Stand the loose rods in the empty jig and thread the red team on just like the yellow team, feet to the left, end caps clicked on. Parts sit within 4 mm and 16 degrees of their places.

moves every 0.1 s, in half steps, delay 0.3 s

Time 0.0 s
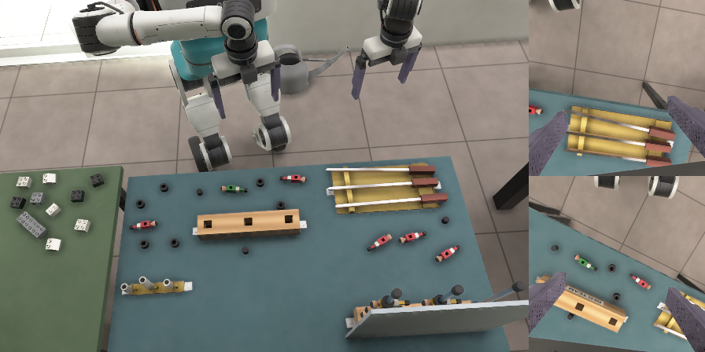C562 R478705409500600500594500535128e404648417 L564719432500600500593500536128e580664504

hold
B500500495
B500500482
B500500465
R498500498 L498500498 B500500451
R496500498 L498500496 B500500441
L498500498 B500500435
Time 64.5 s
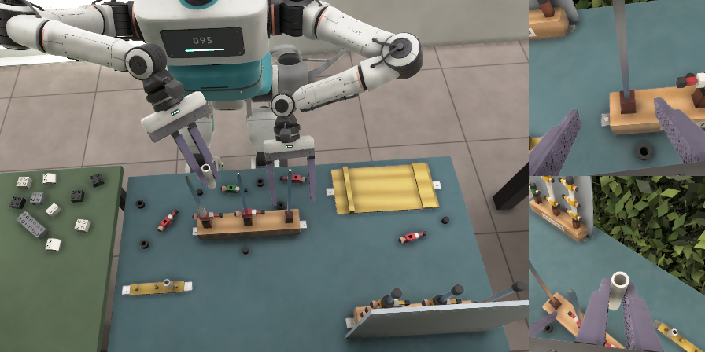C562 R462691352538570440416500446016e365641417 L508759368507571430401500489095e571682426

R518506498 L528506501
L510502501
hold
hold
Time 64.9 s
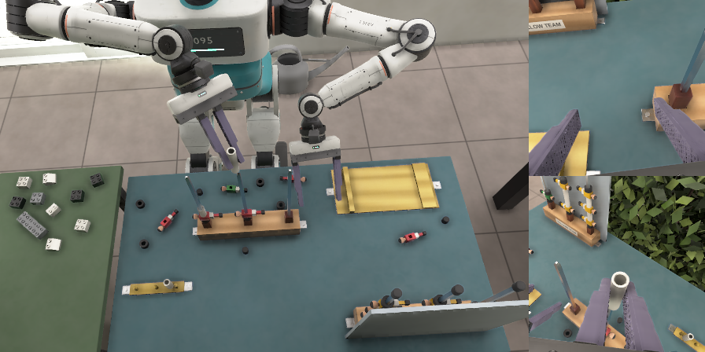C562 R474687357538571440416500446016e375638417 L525762369510571430401500486095e582689445

R500508500500500502500 L525502491500498500500
R498518500 L556504480500496500500
R498524500 L582506473500496500500
R498526500e500500498 L593506470500494500500
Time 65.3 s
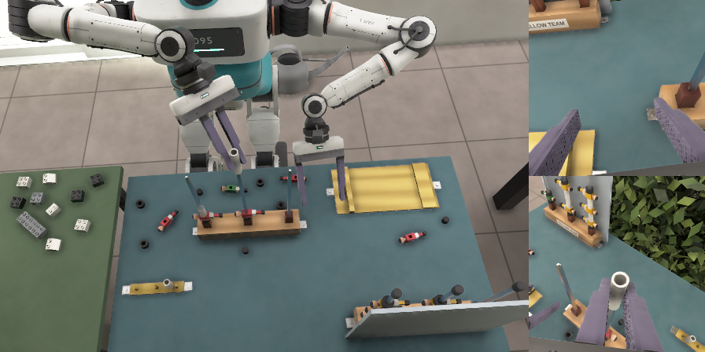C562 R474688357539570440416500446016e376638417 L526762369510571430401500486095e583689446

R500540500e504502496 L599506469500492500500
R502556500 L601506467500494500500
R500578500 L603508467500494500500
R500590500 L601506467500492500500
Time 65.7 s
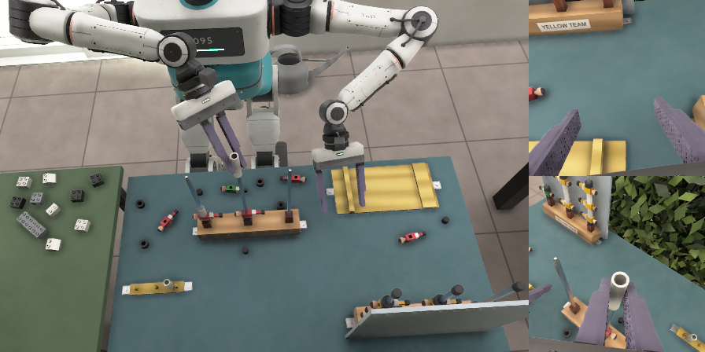C562 R474693357538571440416500446016e376638416 L542764363513571431402500482095e586690457

R500596500 L601506467500492498500
R500596502e516530476 L599506467500492498500
R500596502e517534474 L592508472500494500500
R500594502e517542470 L578508476498496500500
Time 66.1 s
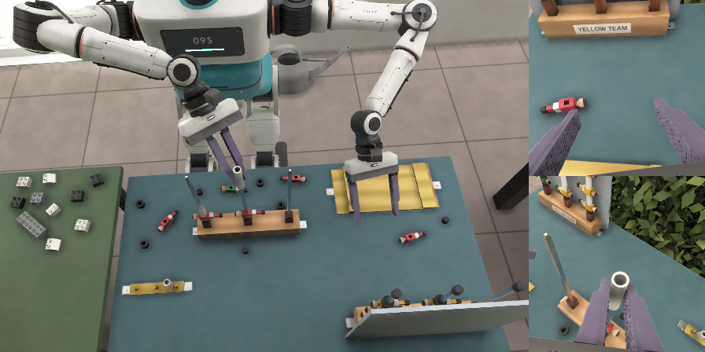C562 R474709357538571440416500446016e377642412 L565765355516571432403500477095e587691464

R498584500e515544472 L556512482
R498572500e512542477 L535518490500498500500
R500556502e508536481 L516512496
R500540500500500500513e504528485 L504504498500498498500
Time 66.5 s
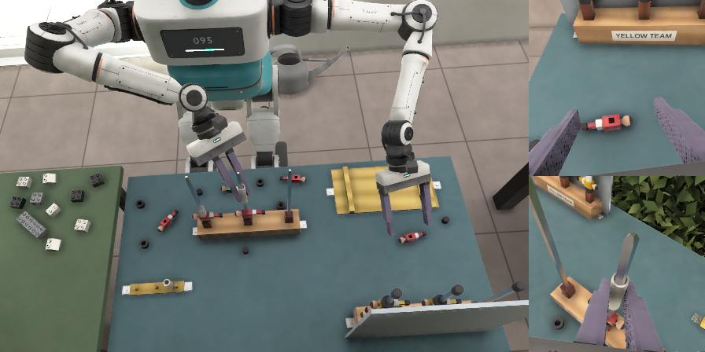C562 R474730357538571440416500446016e381650406 L585767349519571432404500473095e587691463

R498522500e503514494
R498510500
hold
R500500500
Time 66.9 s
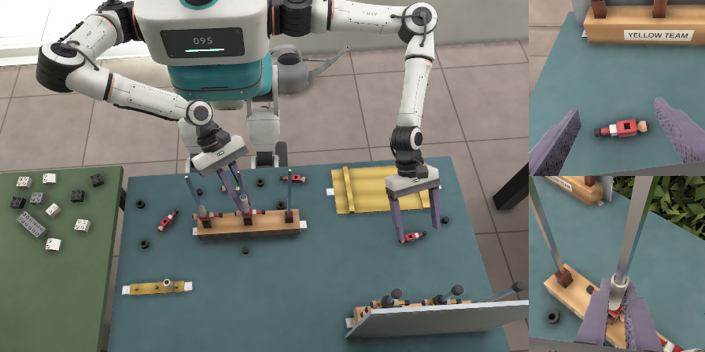C562 R474743357538571440416500446016e383658402 L589769347520571432404500472095e586691461

hold
hold
hold
hold
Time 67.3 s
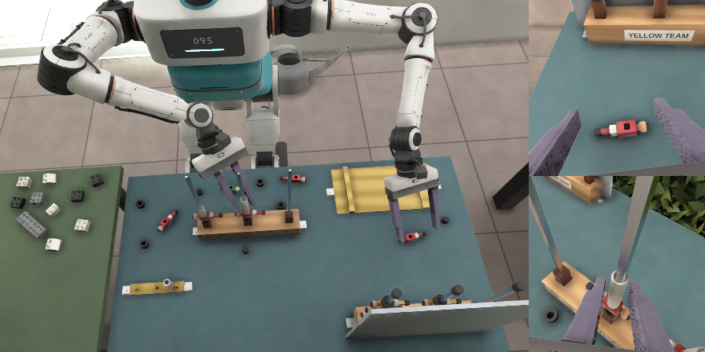C562 R474744357538571440416500446029e383659401 L589769347520571432404501472095e586691461

R486494520 L500526500
R466490542500498500500 L498550498500502502500
R443500548500494500500e443488512 L498554500
R426514544500490500500e423498514 L498542500500500500460
R417526537500488500500e407514518 L498524500500500500460
R413536529500486500500e392540522 L500510500500500500460
